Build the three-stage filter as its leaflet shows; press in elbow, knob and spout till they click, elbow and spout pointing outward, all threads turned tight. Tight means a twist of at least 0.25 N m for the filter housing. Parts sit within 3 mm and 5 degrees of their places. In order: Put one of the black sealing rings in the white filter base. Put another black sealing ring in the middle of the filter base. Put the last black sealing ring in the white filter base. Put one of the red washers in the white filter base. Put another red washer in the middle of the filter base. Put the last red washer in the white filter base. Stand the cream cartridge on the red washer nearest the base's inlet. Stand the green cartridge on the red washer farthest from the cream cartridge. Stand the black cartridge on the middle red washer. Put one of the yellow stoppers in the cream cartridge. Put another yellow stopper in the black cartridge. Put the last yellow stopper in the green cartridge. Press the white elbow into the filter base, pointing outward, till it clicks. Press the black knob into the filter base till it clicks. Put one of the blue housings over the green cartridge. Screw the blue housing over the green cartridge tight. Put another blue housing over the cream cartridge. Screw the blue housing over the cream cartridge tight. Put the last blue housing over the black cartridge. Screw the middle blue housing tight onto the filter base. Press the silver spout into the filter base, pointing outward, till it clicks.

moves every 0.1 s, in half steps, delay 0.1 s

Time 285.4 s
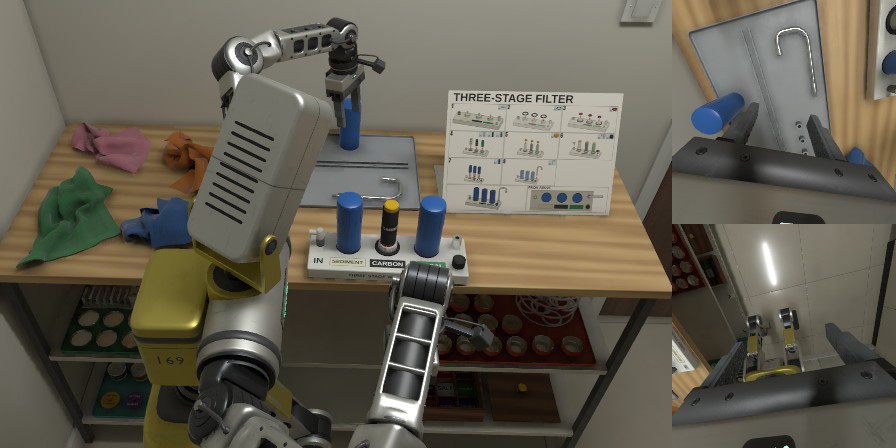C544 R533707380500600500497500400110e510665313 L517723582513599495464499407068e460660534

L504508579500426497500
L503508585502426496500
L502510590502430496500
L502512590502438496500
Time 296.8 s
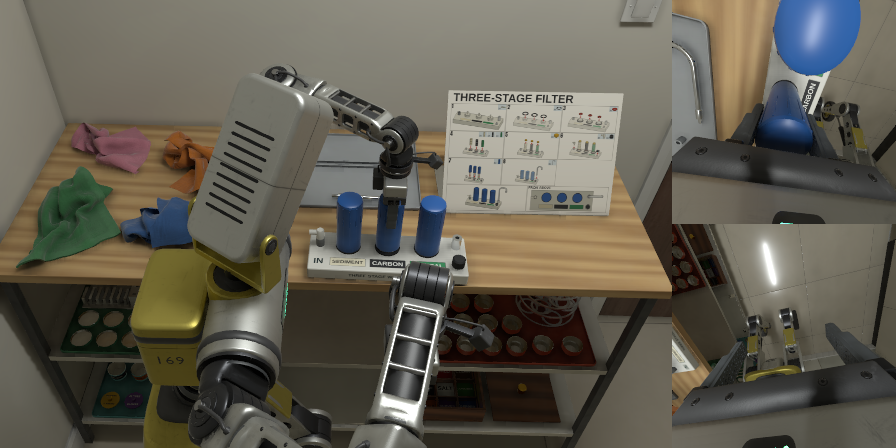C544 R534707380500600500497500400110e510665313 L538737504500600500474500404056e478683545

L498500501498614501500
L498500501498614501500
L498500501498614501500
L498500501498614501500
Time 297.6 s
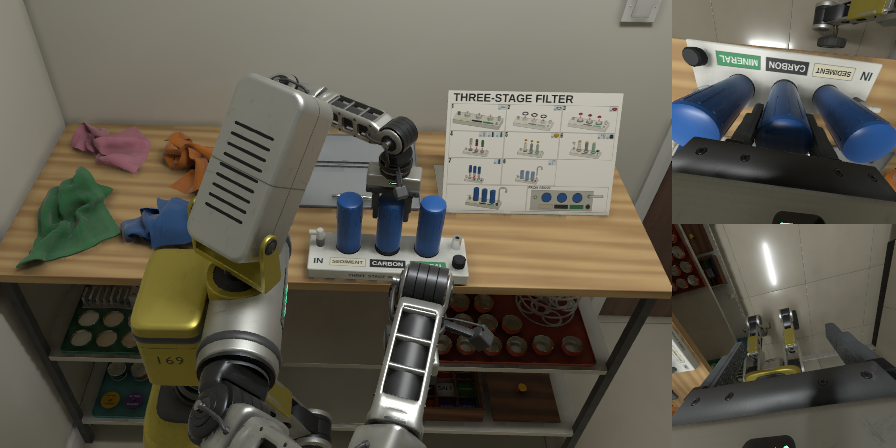C544 R533707380500600500497500400110e510665313 L538738504500600500407500538056e479688546

L500500503498614501500
L500500503498614501500
L500500503498614501500
L500500503500614500500
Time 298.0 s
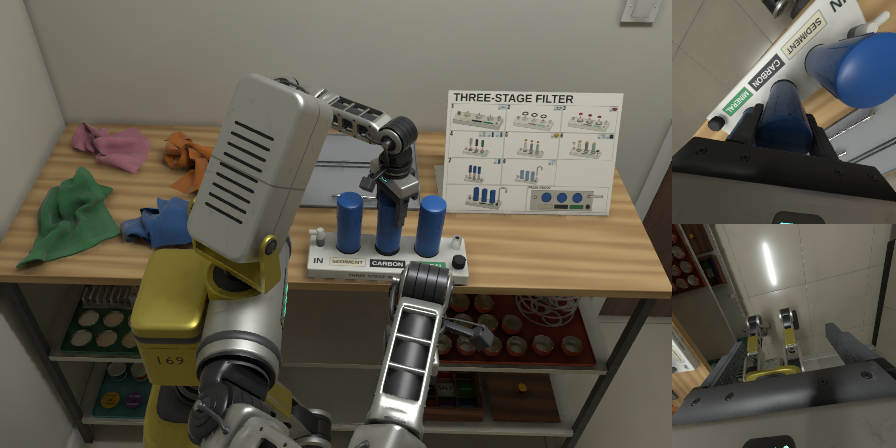C544 R534707380500600500497500400110e510665313 L538738504500600500467500594056e479690546

L501500502500606500500e503506500
L501500502500566500500
L501500502500524500500
hold
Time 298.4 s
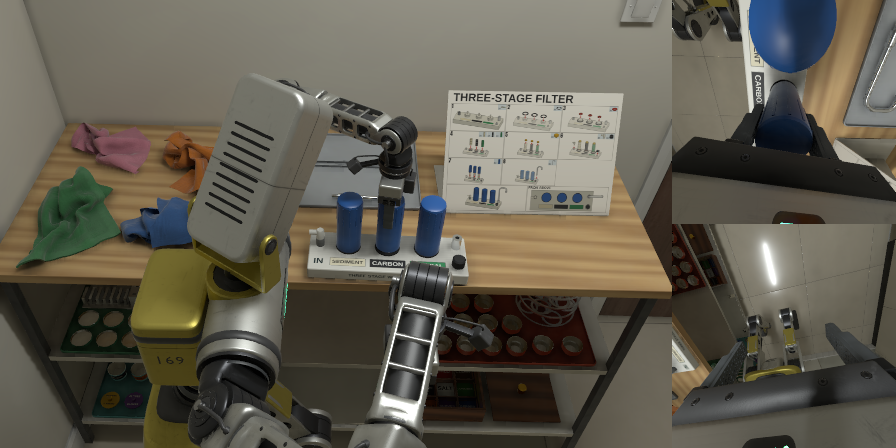C544 R533707380500600500497500400110e510665313 L538738504500600500527500596056e480691547

hold
L501500502500500500510
hold
L500500500
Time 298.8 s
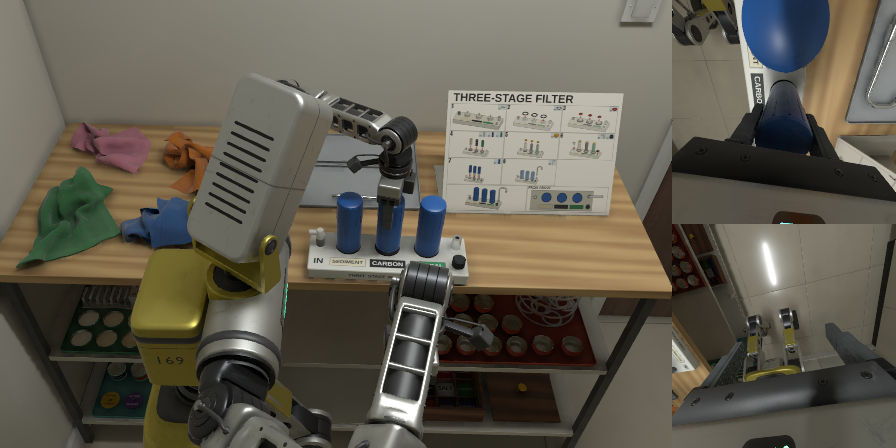C544 R534707380500600500497500400110e510665313 L538738505500600500528500596066e480691547

hold
L499500498500496500500
L500500500500476500500
L500500500500452500500
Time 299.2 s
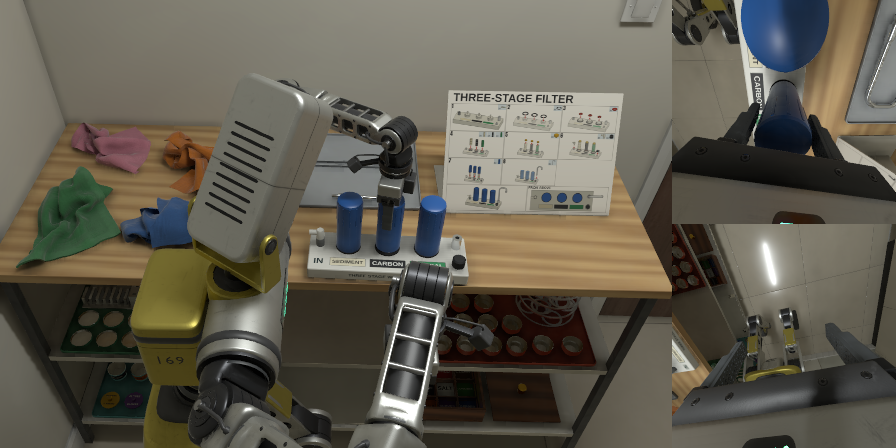C544 R534707380500600500497500400110e510665313 L538738504500600500525500597066e480691547

L500500500500422500500
L500500500500400503500
L500500500498388501500e502500499
L500500500500386500500
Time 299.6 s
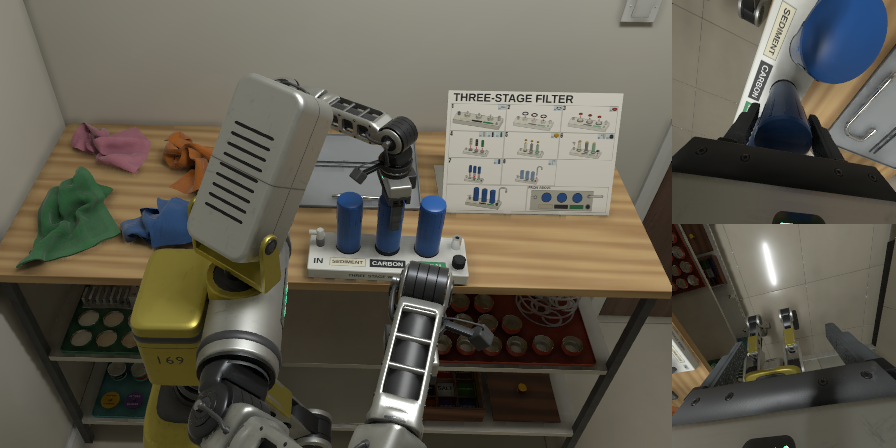C544 R533707380500600500497500400110e510665313 L538738505499600500464500593066e479690546

L500500500500388500500
L500498500500388500500
L500500500500386500500
L500500500501386502500
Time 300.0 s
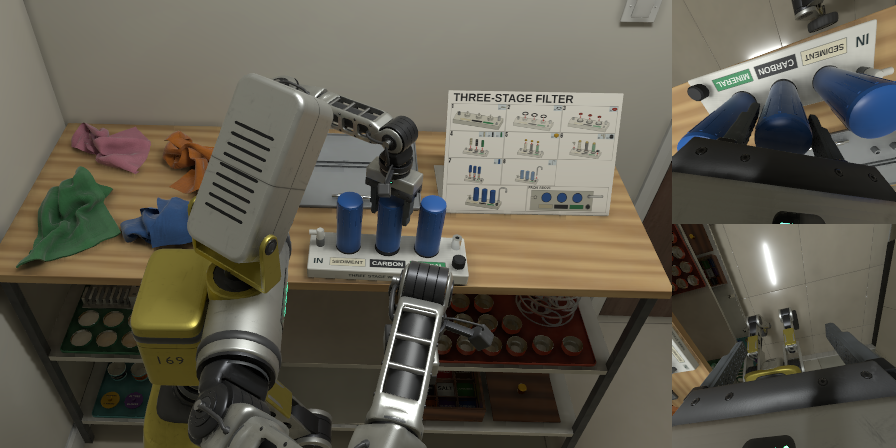C544 R534707380500600500497500400110e510665313 L538738505500600499406500535066e479689546

L500500500501386502500e497490500
L500500500500386500500
L500500500500388500500
L500500500500388500500
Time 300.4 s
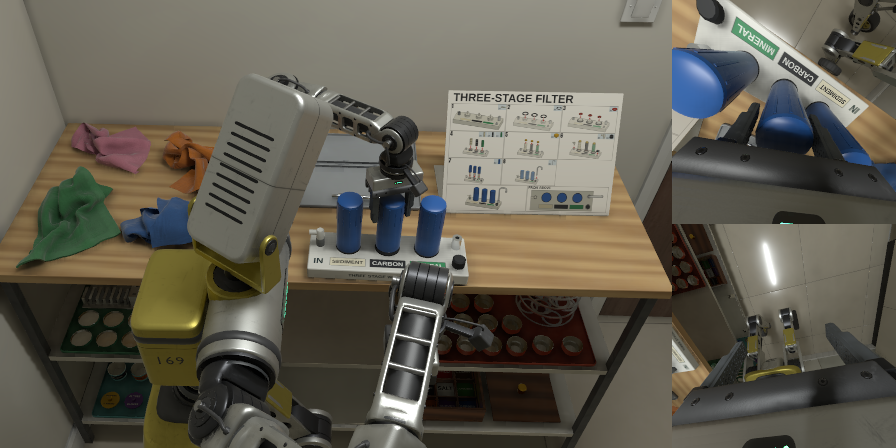C544 R534707380500600500497500400110e510665313 L538738505499600499412499453066e479687546

L500500500500386500500
L500500500500386500500e498486497
L500500500501388502500
L500500500501388502500
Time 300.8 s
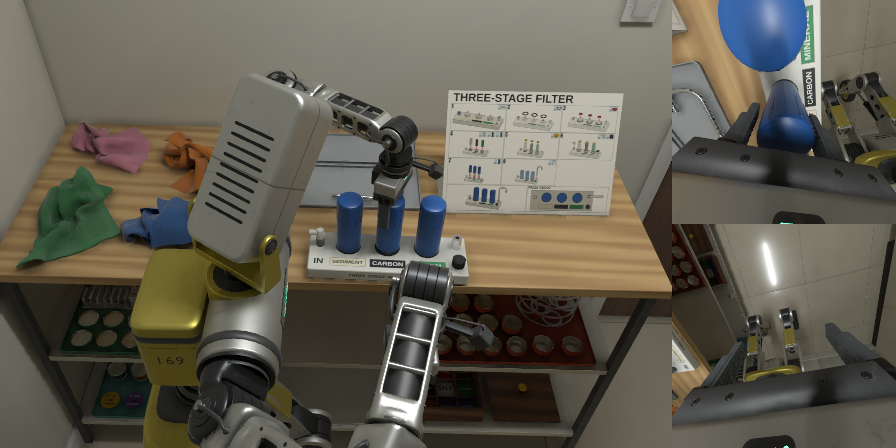C544 R533707380500600500497500400110e510665313 L538738505500600499476499403066e478683545

L500500500500386500500e495480494
L500500500502386499500
L500500500500388500500e496474491
L500500500501388502500
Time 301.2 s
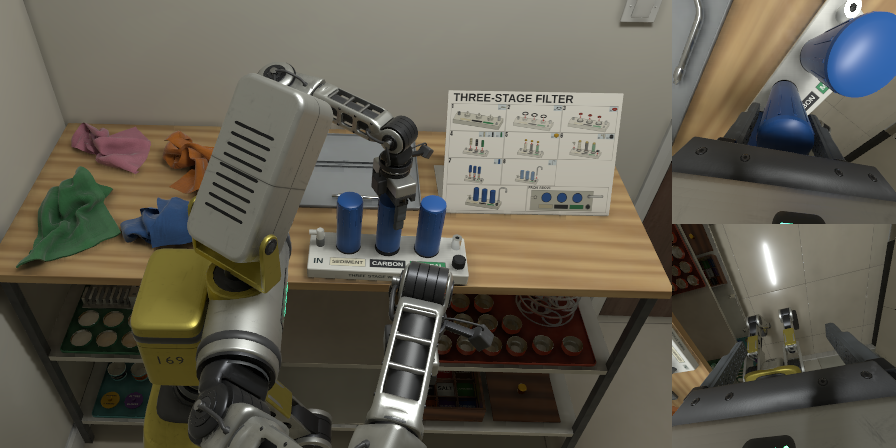C544 R533707380500600500497500400110e510665313 L538738505500600500556500417066e477677543

L500498500500386500500e497474490
L500500500500394500500
L500500500500434500500
L500500500501476502500
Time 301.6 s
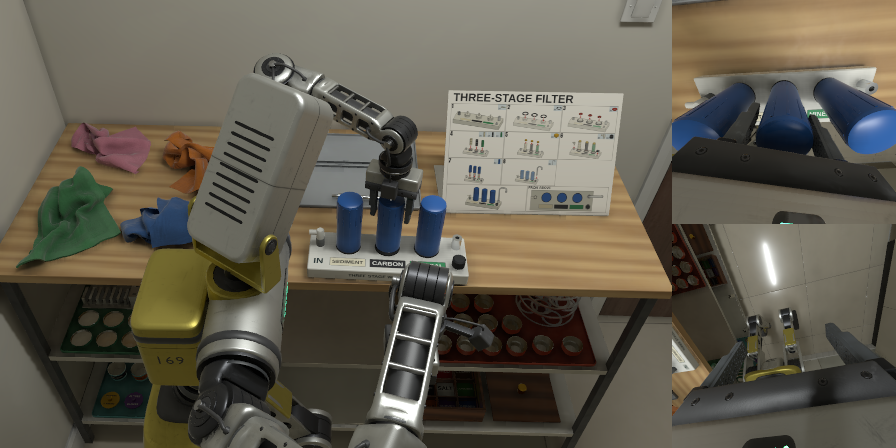C544 R533707380500600500497500400110e510665313 L538738505500600500598500481066e476672541

L500500500500496500500
L500500500
hold
L500500500500502500486
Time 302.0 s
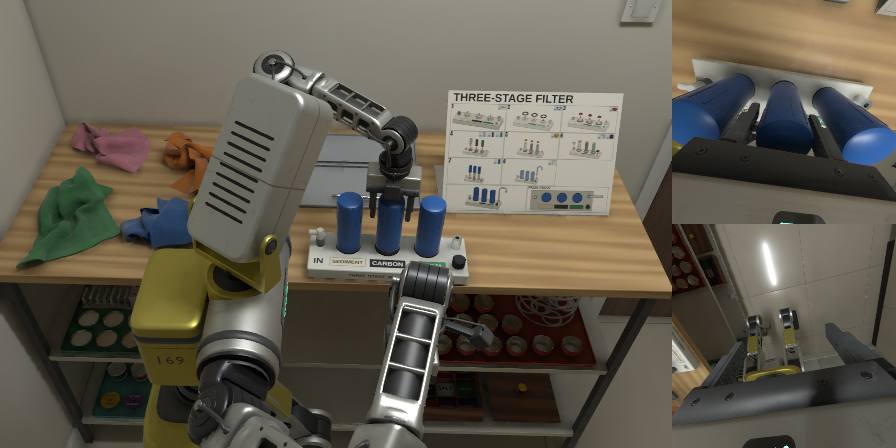C544 R533707380500600500497500400110e510665313 L538738505500600500599500485066e476672541

hold
hold
hold
L500500500500504500495
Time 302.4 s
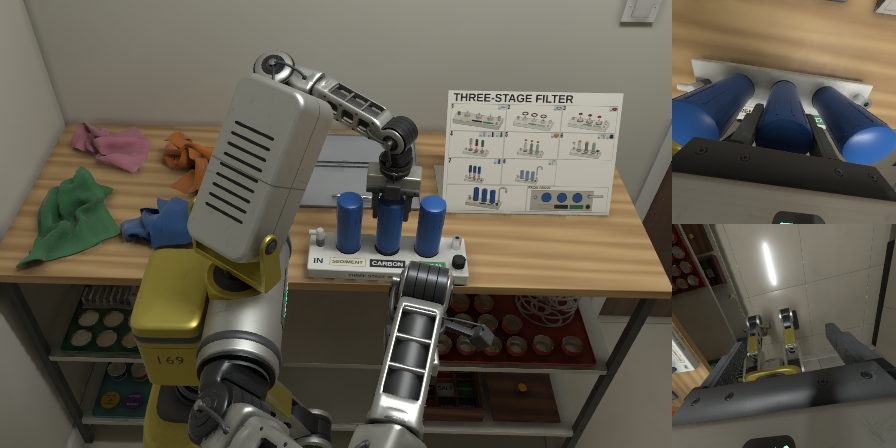C544 R534707380500600500497500400110e510665313 L538738505500600500599500485055e476672541

L500500500500522500500
L500500500500548500500
L500500500500578500500
L498500501500602500500
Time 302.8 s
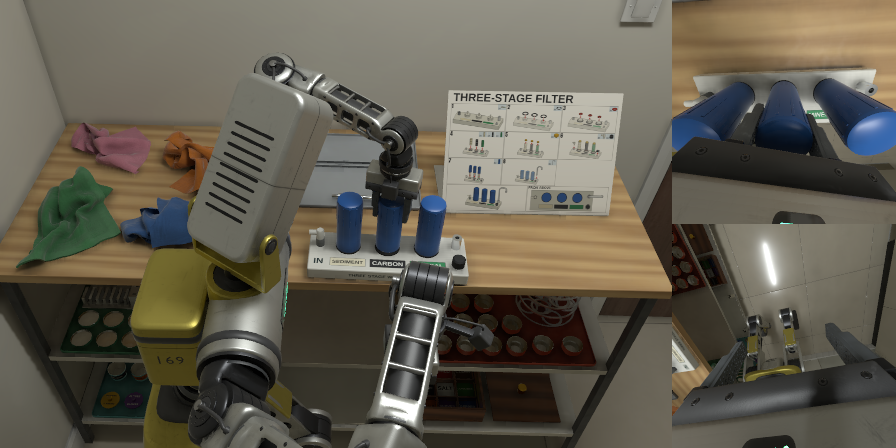C544 R534707380500600500497500400110e510665313 L538738505500600500588500452055e477675542

L498500501500612500500
L498500501500614500500
L498500501500614500500
L498500501500614500500
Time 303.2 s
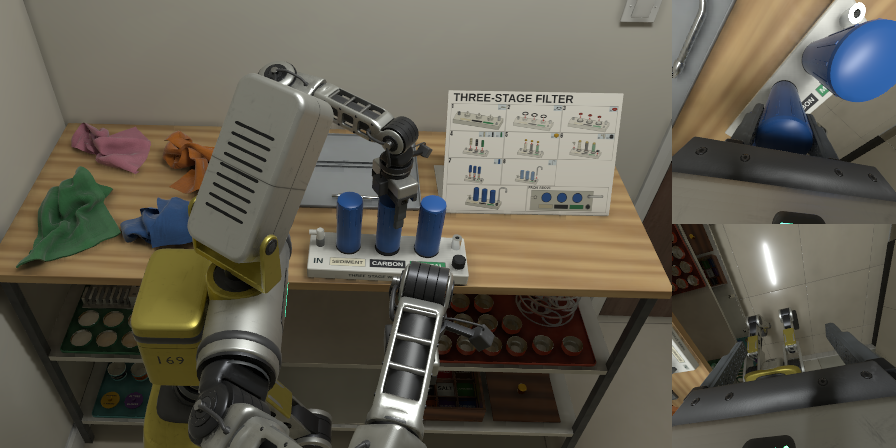C544 R534707380500600500497500400110e510665313 L538738504500600500523500403055e478681544

L498500501500614500500
L498500501500616500500
L498500501498616501500
L498500501498614501500
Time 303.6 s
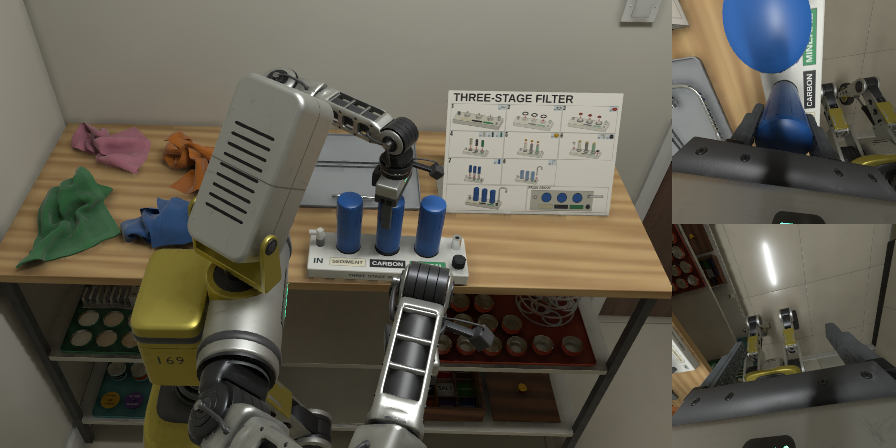C544 R534707380500600500497500400110e510665313 L538738504500600500442500419055e479684545

L498500501498614501500
L498500501498614501500
L500500503498614501500
L500500503498614501500
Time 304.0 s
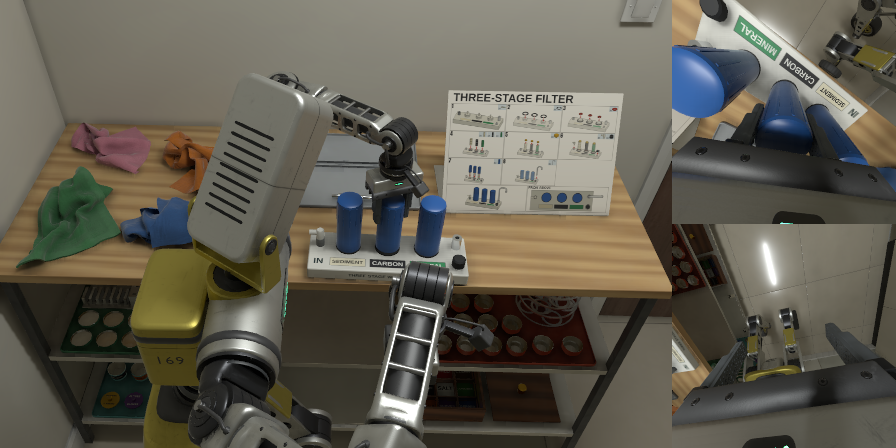C544 R534707380500600500497500400110e510665313 L538738504500600500401500489055e479687546

L500500503498614501500
L500500503498614501500
L500500503498614501500
L500500503498614501500
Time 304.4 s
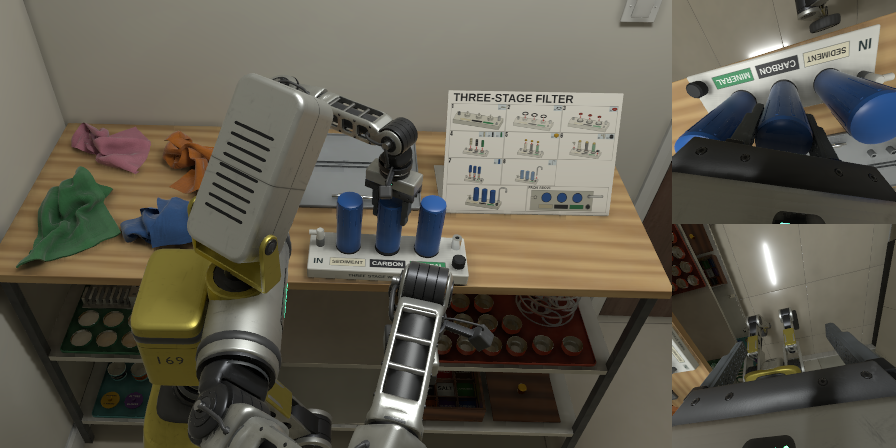C544 R533707380500600500497500400110e510665313 L538738504500600500426500568055e479689546

L500500503498614501500
L500500503498616501500
L501500502498616501500
L501500502500606500500
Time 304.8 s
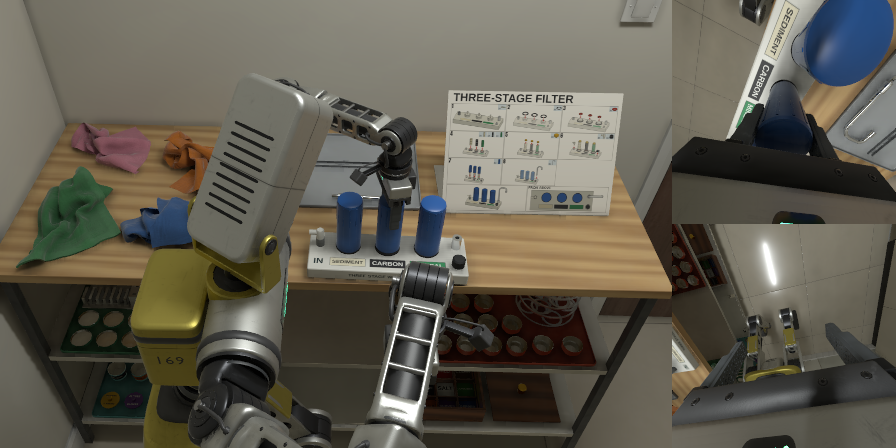C544 R533707380500600500497500400110e510665313 L538738504500600500503500600055e479691547

L501500502500566500500
L501500502500524500500
hold
hold
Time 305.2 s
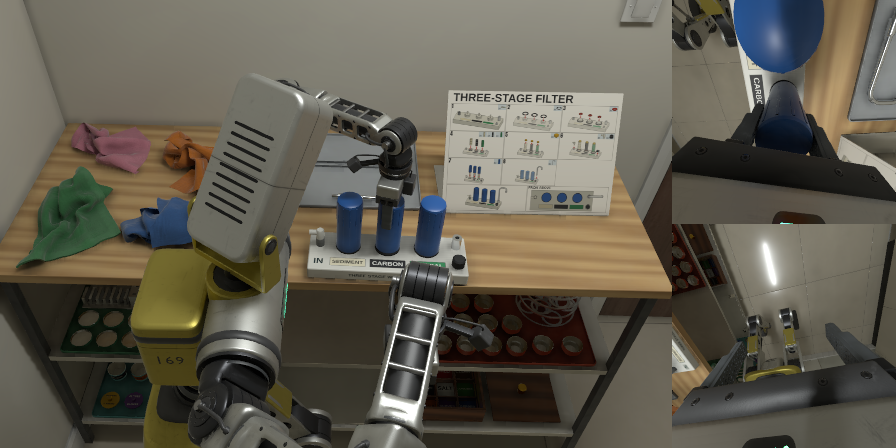C544 R533707380500600500497500400110e510665313 L538738504500600500532500595055e479691547

L501500502500500500510
hold
L500500500
Le504506499
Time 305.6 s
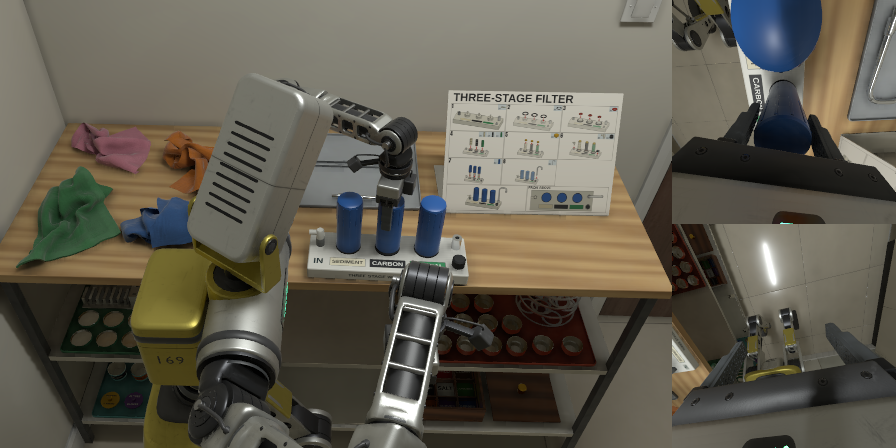C544 R534707380500600500497500400110e510665313 L538738505500600500532500595065e479691547

L500500500500496500500
L500500500498476501500
L500500500500452500500
L500500500501424502500
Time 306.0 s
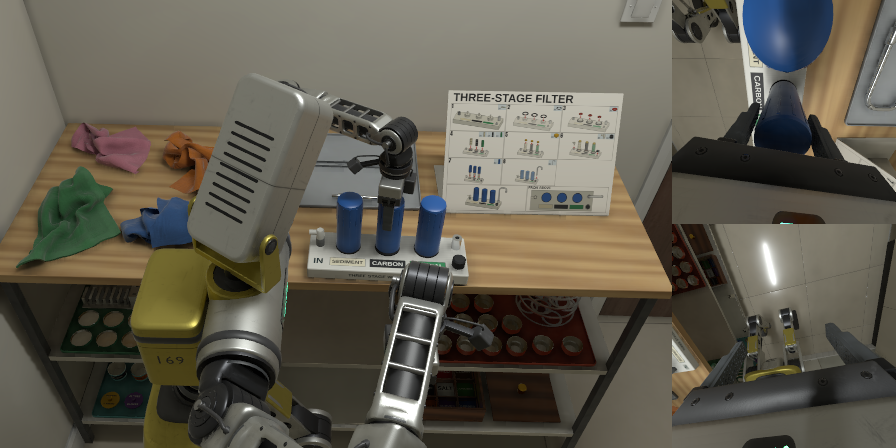C544 R534707380500600500497500400110e510665313 L538738505500600500515500599065e480692547

L500500500500402500500
L500500500500392500500
L499500498500390500500
L500498500500388500500
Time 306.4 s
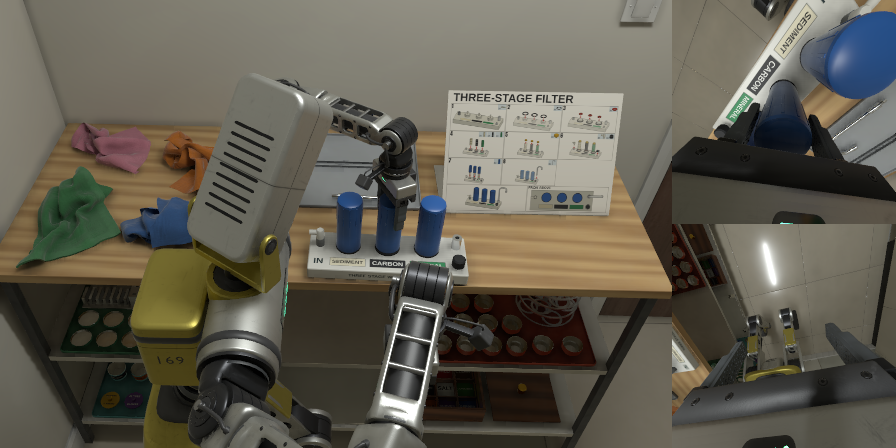C544 R533707380500600500497500400110e510665313 L538738505500600500442500582065e479690546

L500500500500388500500
L500500500500390500500e500500500
L500500500500390500500
L500500500500390500500
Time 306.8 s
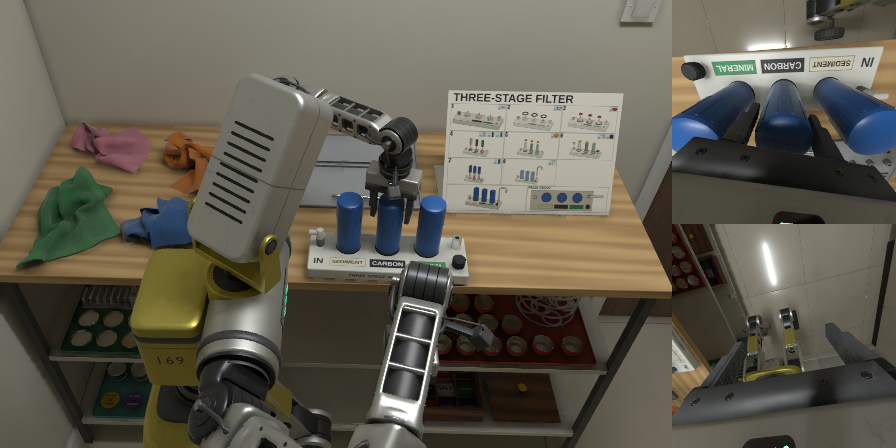C544 R534707380500600500497500400110e510665313 L538738505500600500401500513065e479689546

L500500500500390500500
L500500500500390500500
L500500500500390500500
L500500500500390500500
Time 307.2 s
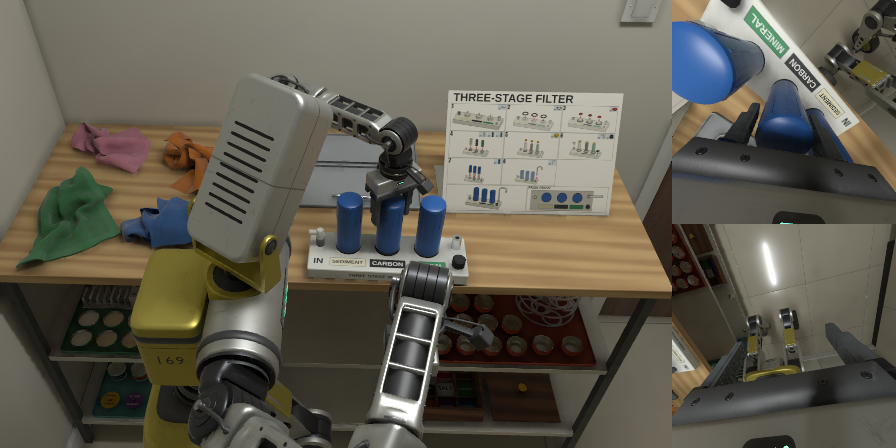C544 R534707380500600500497500400110e510665313 L538738505500600500423500436065e479687546

L500500500500388500500
L500500500500388500500e498486497
L500500500500390500500
L500500500501390502500
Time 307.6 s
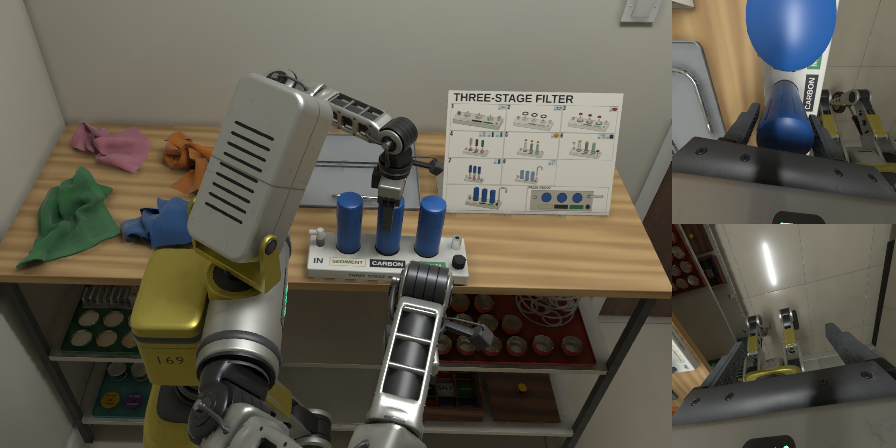C544 R534707380500600500497500400110e510665313 L538738505500600500494500400065e478684545

L500500500500390500500e498480494
L500500500500390500500
L500500500500390500500
L500500500501390502500
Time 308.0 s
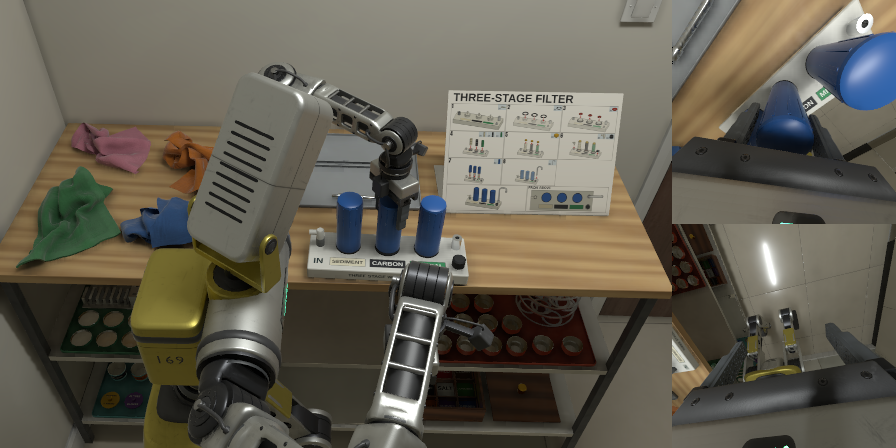C544 R533707380500600500497500400110e510665313 L538738505500600500569500428065e477678544

L500500500500396500500
L500500500500434500500
hold
hold
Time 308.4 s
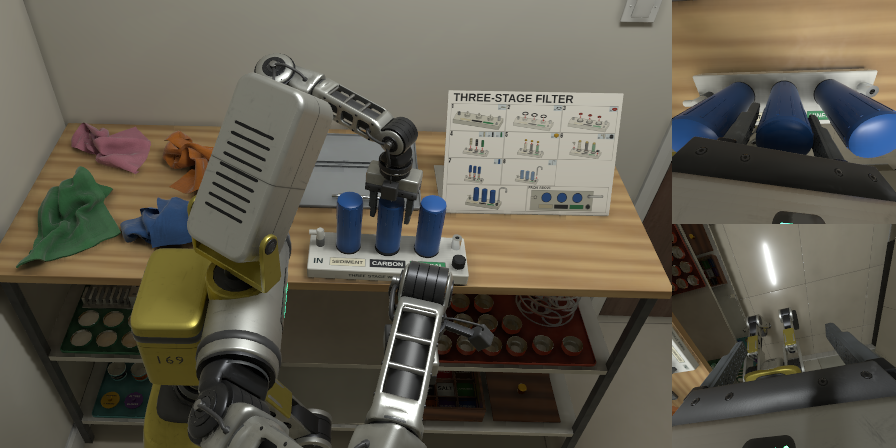C544 R533707380500600500497500400110e510665313 L538738505500600500595500470065e477674542

L500500500500500500500
hold
hold
L500500500500500500486
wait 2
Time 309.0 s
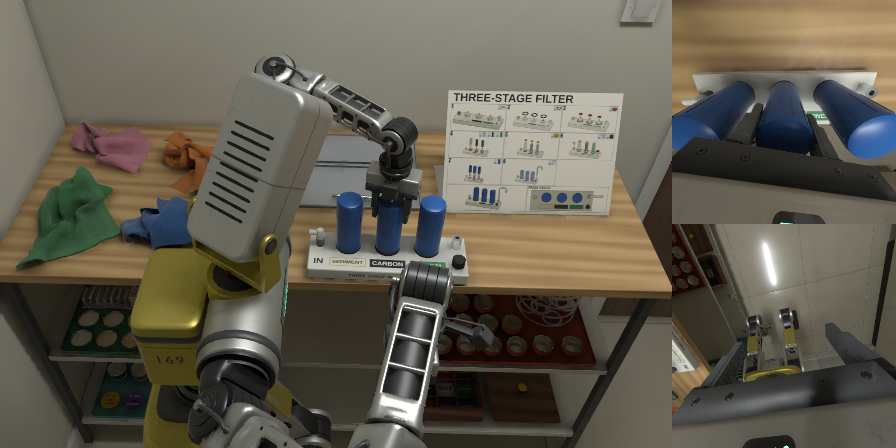C544 R534707380500600500497500400110e510665313 L538738505500600500595500470055e477674542

hold
L500500500500504500500
L500500500500524500495e502518506
L500500500500548500500
L500500500500578500500
